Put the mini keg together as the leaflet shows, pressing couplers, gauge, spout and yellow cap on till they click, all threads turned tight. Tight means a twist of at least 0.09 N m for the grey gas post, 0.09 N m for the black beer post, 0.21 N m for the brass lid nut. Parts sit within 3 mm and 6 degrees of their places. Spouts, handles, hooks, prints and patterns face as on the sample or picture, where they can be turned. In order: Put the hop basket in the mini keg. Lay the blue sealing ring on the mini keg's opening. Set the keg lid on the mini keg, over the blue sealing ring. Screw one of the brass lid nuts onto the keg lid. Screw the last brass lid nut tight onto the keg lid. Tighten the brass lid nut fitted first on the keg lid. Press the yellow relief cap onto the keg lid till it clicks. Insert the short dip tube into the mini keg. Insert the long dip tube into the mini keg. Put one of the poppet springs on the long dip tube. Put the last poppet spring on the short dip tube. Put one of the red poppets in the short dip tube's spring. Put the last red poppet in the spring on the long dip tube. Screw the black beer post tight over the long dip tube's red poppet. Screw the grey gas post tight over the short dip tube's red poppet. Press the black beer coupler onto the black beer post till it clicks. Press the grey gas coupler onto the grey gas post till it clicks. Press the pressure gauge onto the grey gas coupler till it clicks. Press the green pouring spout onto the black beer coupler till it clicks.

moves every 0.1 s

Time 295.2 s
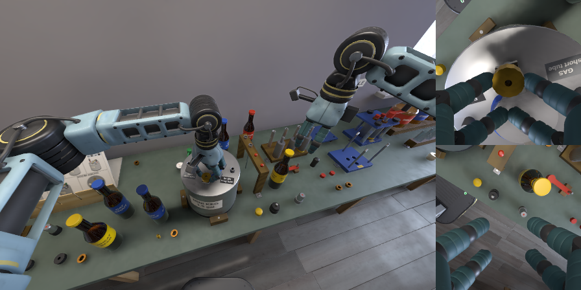C545 R568574332500600500565499576035t518474631i519526631m481526631r481474631e617540278 L497603326500600500416500554024t519520630i519480631m481493626r481507626e424551303 E500545

L507499491500569500500
L505499490500569500500
L503499489500569500500
L501500488500569500500
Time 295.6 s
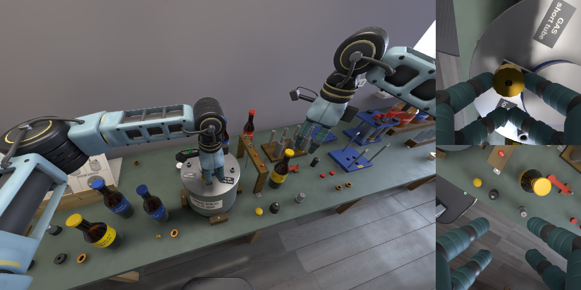C545 R568574332500600500565499576035t518474631i519526631m481526631r481474631e617540278 L499603324500600500472500596024t519520630i519480631m481493626r481507626e426551303 E500545

L499500488500569500500
L497500489500566500500
L497499492500547500500
hold
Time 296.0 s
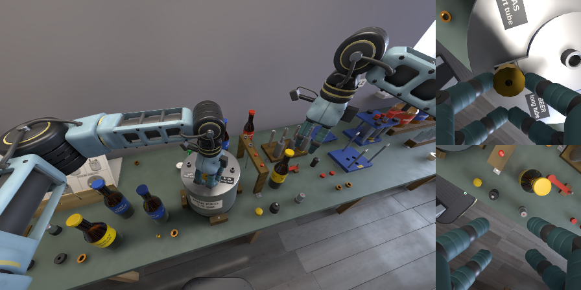C545 R568574332500600500565499576035t518474631i519526631m481526631r481474631e618540278 L499603320500600500545500589024t519520630i519480631m481493626r481507626e425552303 E500545

hold
hold
hold
hold
L497500496500523500500
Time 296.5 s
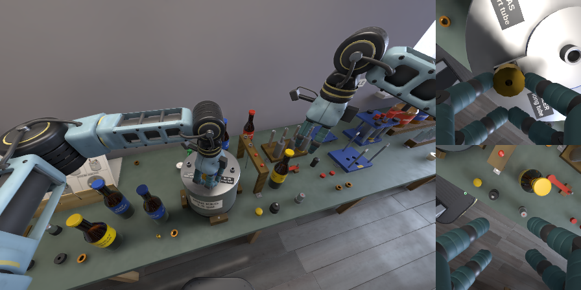C545 R568574332500600500565499576035t518474631i519526631m481526631r481474631e618540278 L499603320500600500551500586024t519520630i519480631m481493626r481507626e425552303 E500545

L494500493500546500500
L492500492500562500500
L490500494500567500500
L489499496500568500500e489498496
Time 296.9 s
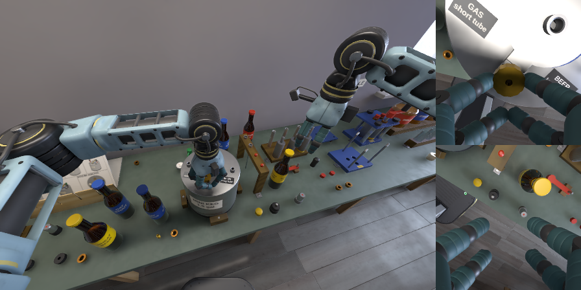C545 R568574332500600500565499576035t518474631i519526631m481526631r481474631e618540278 L497603318500600500591500541024t519520630i519480631m481493626r481507626e422552302 E500545

L489499497500565500500
L492500498500547500500
hold
hold
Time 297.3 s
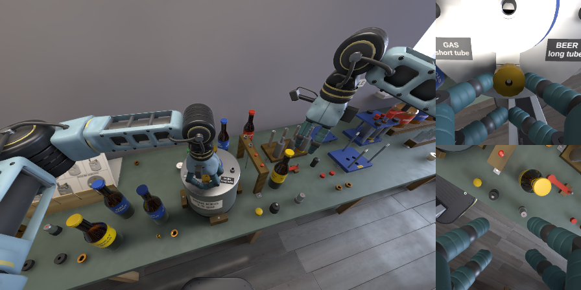C545 R568574332500600500565499576035t518474631i519526631m481526631r481474631e618540278 L494604318500600500599500483024t519520630i519480631m481493626r481507626e420552301 E500545

hold
hold
hold
L496499500500523500500
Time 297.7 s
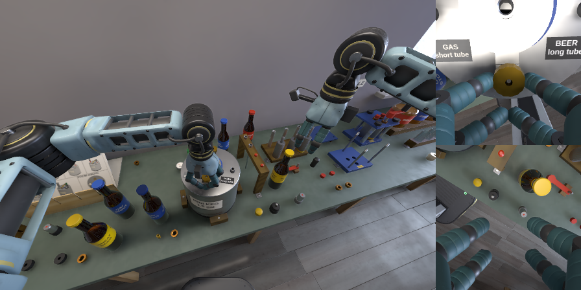C545 R568574332500600500565499576035t518474631i519526631m481526631r481474631e618540278 L494604318500600500598500480024t519520630i519480631m481493626r481507626e420552301 E500545

L493499502500546500500
L491500504500562500500
L491500505500567500500
L493500507500569500500
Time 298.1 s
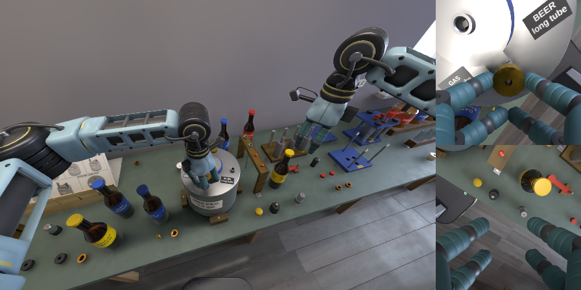C545 R568574332500600501565499576035t518474631i519526631m481526631r481474631e618540278 L492604319500600500570500429024t519520630i519480631m481493626r481507626e418553301 E500545

L494500508500565500500
L496499505500547500500
hold
hold
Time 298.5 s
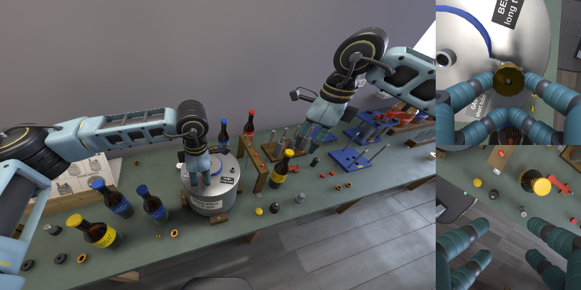C545 R568574332500600500565499576035t518474631i519526631m481526631r481474631e618540278 L491604322500600500517500401024t519520630i519480631m481493626r481507626e417553300 E500545

L499500499
hold
hold
L499500502500523500500
L500500506500545500500
